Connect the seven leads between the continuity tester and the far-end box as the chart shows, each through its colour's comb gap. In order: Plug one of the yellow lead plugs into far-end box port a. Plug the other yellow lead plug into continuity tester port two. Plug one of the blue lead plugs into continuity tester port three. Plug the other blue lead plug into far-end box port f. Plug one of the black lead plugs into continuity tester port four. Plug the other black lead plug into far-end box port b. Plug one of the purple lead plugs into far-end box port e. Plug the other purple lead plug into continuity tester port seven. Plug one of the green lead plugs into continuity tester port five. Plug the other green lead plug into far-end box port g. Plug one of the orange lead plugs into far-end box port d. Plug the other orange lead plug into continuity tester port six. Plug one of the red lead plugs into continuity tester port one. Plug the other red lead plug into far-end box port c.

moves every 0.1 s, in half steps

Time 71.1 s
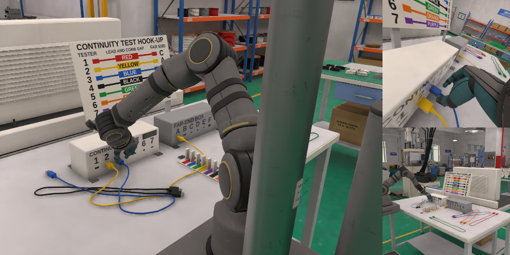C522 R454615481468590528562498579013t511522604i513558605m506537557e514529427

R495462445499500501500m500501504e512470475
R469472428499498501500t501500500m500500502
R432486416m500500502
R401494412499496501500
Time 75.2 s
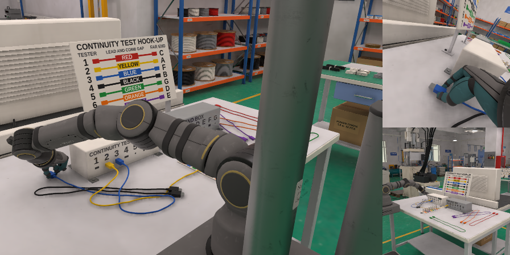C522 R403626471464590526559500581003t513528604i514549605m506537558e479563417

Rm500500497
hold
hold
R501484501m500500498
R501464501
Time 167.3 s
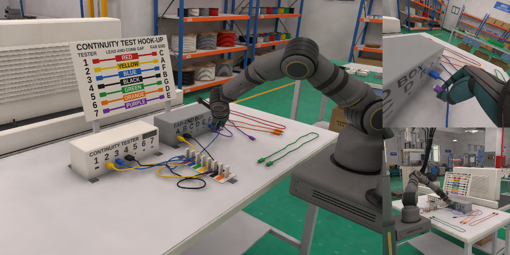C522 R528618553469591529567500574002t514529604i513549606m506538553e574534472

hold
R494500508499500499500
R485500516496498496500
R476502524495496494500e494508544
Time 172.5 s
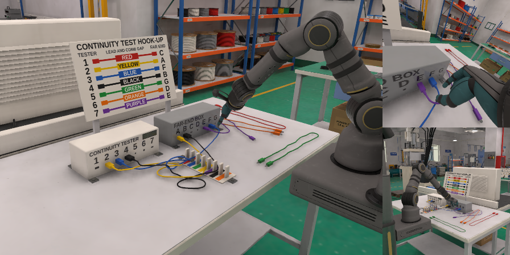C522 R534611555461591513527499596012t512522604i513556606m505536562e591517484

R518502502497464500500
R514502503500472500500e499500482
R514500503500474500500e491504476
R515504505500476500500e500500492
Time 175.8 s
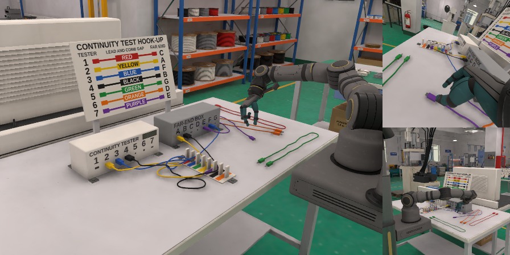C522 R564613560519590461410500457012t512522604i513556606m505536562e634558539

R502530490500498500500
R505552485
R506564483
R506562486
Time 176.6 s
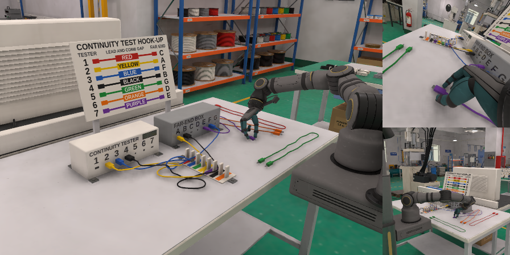C522 R565625557519590461410500456012t512522604i513556606m505536562e635563540

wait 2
Rt500505500i500494500
hold
Ri500494500
Rt500504500i501493500
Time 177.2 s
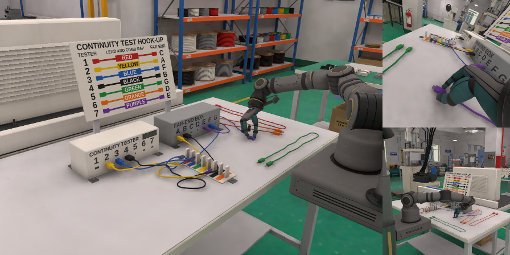C522 R565625557519590461410500456006t513526604i513552606m505537563e635563540

Rt500504500i501493500
Rt500502500i501493499
Rt500507498i501490496m500500499
Rt501515494i503483492m500500497
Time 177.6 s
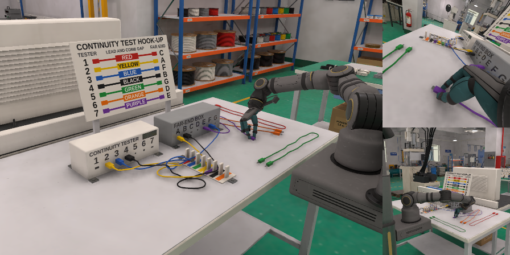C522 R565625557519590461410500456003t513527605i513549607m505537563e635563540

Rt502522491i504478489
Rm500500497
Rm500500497
hold
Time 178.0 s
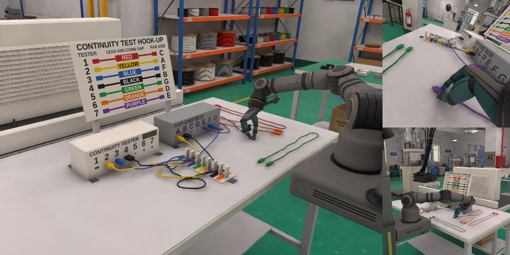C522 R565626557519590461410500456002t513528604i514548605m505537559e635563540

Rm500500497
hold
hold
R500484500m500500498
R500464500
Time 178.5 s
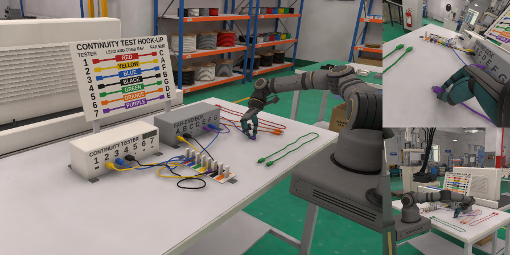C522 R565625557519590461410500456002t513528604i514548605m505537555e635563540

R501438501500502500500t502518493i503482492m500500498
R503422503500508500500t502512496i502488496m500501498e520466492
R514426509501526501500t502510497i502490497
R523438517501546501500
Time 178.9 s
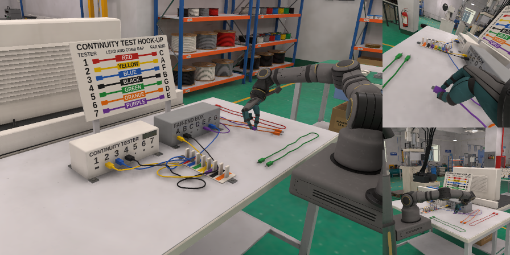C522 R566614558516590460407500462003t513528604i514549606m505538553e638558539

R534462523504564502500i501489496
R540480526504574502500
R543492526504580502500
R543496526504582502500
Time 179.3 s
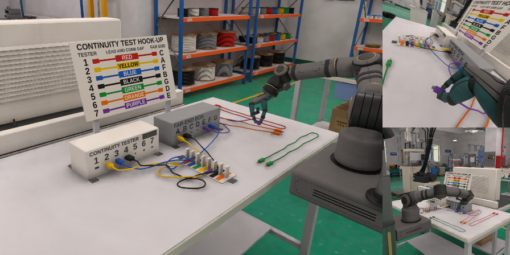C522 R572611561500591459400500501003t513528604i514548606m505538553e652550533

R544498525504584499500
R543500523504584499500t502511497i502489496
R543500523504582499500
R540500523504580499500t502513496i502486495
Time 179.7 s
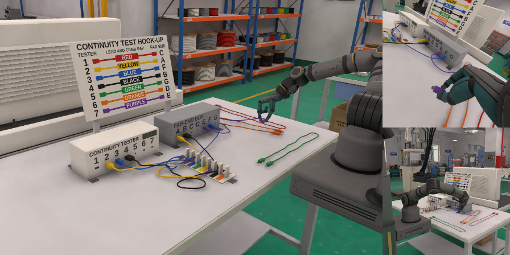C522 R578610565483592465410500544003t513528604i514548606m505538553e662541523

R535500520504566499500t501510497i500490496
R526500517503552497500
R515500511501532499500
hold
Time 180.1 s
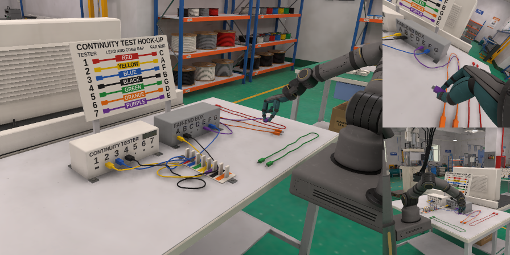C522 R581611568476593472425500566003t513528604i513548606m505538553e663532516

hold
hold
R500500500
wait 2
B500502500
B499510500
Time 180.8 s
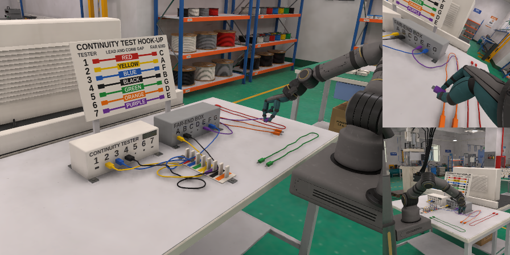C522 R582610568475593473427500568003t513528604i513548606m505538553e663531515

B497522500
B495534500
B493545500
B492554500
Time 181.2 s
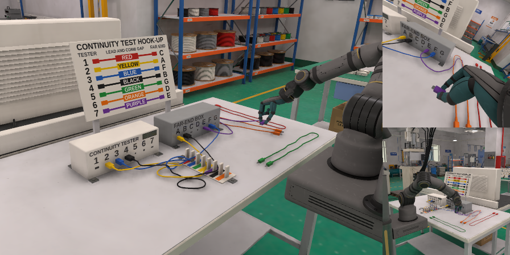C522 R575611558475593473427500568003t513528604i513548606m505538553e656531506

B492562499
B491567499
B490571499
B490572500
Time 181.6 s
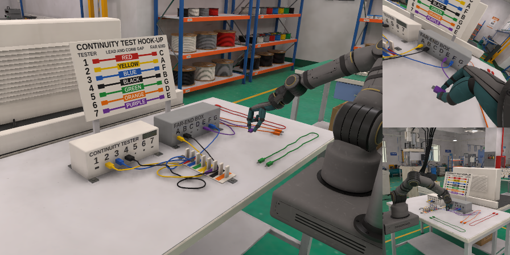C522 R560611537475593473427500568003t513528604i513548606m505538553e641531484

B490571500
B491568500
B491563499
B492555500
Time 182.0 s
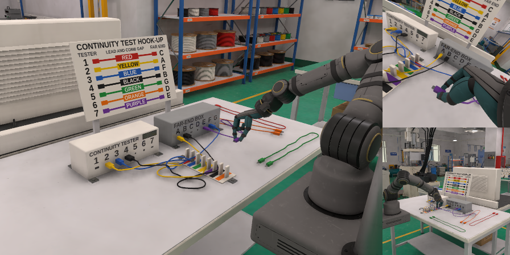C522 R546610517475593473427500568003t513528604i513548606m505538553e625531462

B493546500
B495536500
B497524499
B499512500
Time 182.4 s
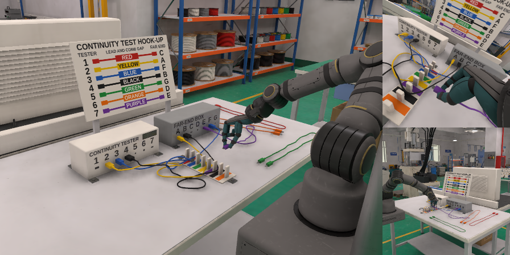C522 R535610501475593473427500568003t513528604i513548606m505538553e616531449

hold
hold
hold
hold
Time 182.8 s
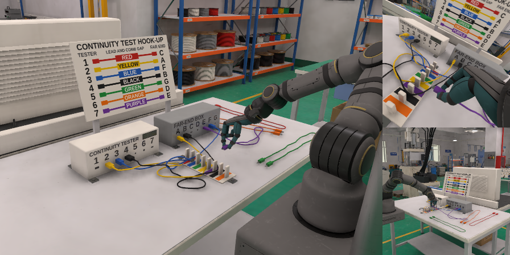C522 R535611501475593473427500568003t513528604i513548606m505538553e616531449

R488500487
R474502472499500501500
R451504447497500503500
R435506429496500504500
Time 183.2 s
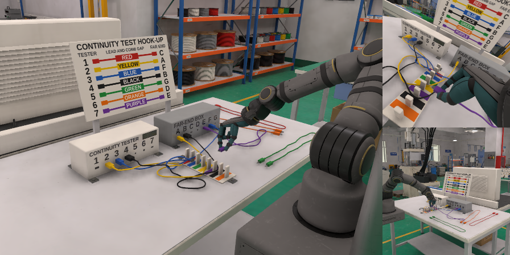C522 R531611497474593472427500568003t513528604i513548606m505538553e615530448

R423508416496500504500
R420514413496500504500
R433530423
R445546437497502503500t502512496i502489496
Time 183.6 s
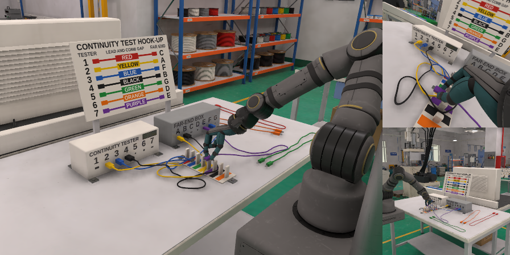C522 R519614484472592471427500568003t513528604i513548606m505538553e608525449

R454550447499512501500t502511497i502490497
R457542453499526501500
R455524465500546500500t501511496i502489496
R453508481500564500500t501513496i502486495
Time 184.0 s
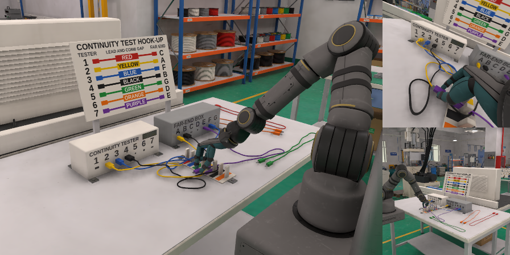C522 R512620477468591474438501578003t514528604i514549606m505538553e596522451

R454494506501576499500t500511497i501488496
R456488526501584499500t501513496i502486495
R459484541503586500500t502515495i503484494
R457482548503586500500t502517493i503482492e394490453
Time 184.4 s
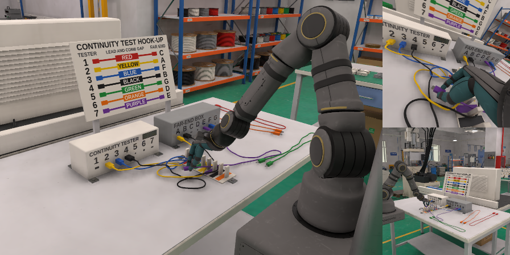C522 R504619480460591490477501597002t513528604i515548606m505538553e574514441

R458484549503586500500t502519492i503480491e413506474
R457488548501586499500t503521491i500478490e425518495
R457492545499586499500e432530511
R456492543499586499500t506521491i502479490e432542524
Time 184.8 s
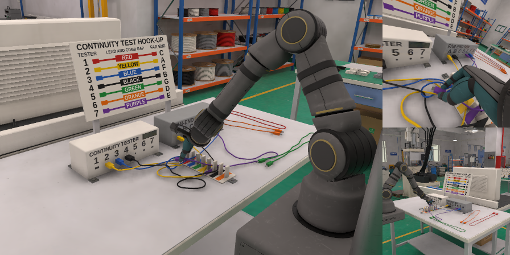C522 R498617489459591510522500597002t512529604i514548606m505538553e562515439

R454494545499586499500
R451496547499584499500
R444502554499570499500
R438510557499552499500
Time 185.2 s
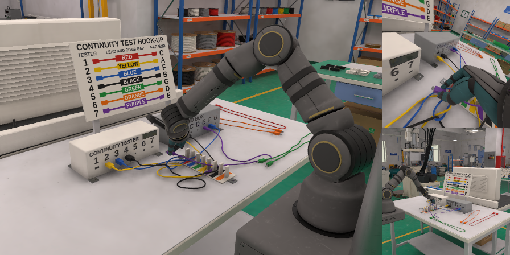C522 R490616497467591525561500579001t513529604i514549606m505538553e551524444

R445514553500530500500
R457514542500516500500
R473510527
hold
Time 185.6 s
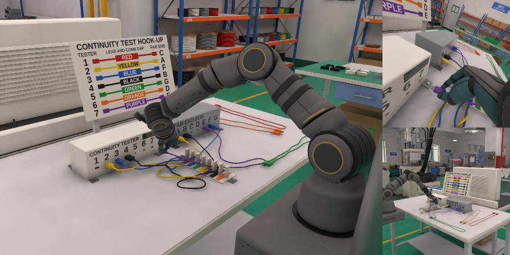C522 R483618504471592528569500573001t513529604i514549606m505538553e544534448

Rt505520492
Rt505514495i502484494
Rt504509497i501490496
Rt502509497
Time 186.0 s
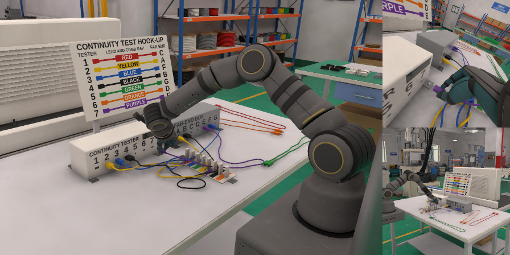C522 R483619504470591528569500573002t515529604i515549606m505538553e543535448

Ri500489496
hold
R500498500
hold
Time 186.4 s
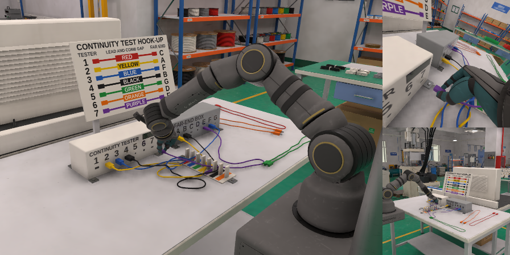C522 R483618504470591528569500573002t515529604i513549606m505538553e543535448

hold
R493500507504494502500
R485500514507490505500
R479502519510484505500
R476502522510484508500t500509497
